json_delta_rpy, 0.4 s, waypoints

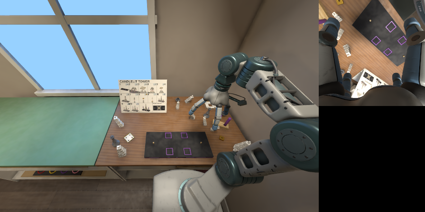R 395 -98 328, 0 0 -100, 0 100 0, 160, tips 0 -93 158, 93 0 158, 0 93 158, -93 0 158. Base. Head 0 45. Camera 21 163 753, 70 0 -71, 0 -100 0

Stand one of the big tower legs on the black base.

{"arm": {"position": {"x": 10.0, "y": -0.1, "z": -8.1}, "rotation": {"roll": 0.0, "pitch": 0.0, "yaw": -0.5}, "grip": 0.92, "thumb": {"thumb_x": 0.0, "thumb_y": 12.0, "thumb_z": 0.0}, "index": {"index_x": -12.0, "index_y": 0.0, "index_z": 0.0}, "middle": {"middle_x": 0.0, "middle_y": -12.0, "middle_z": 0.0}, "ring": {"ring_x": 12.0, "ring_y": 0.0, "ring_z": 0.0}}, "base": {"forward": 0.1, "left": 0.0, "turn_left": 0.0}, "head": {"pan": 0.0, "tilt": -0.1}}
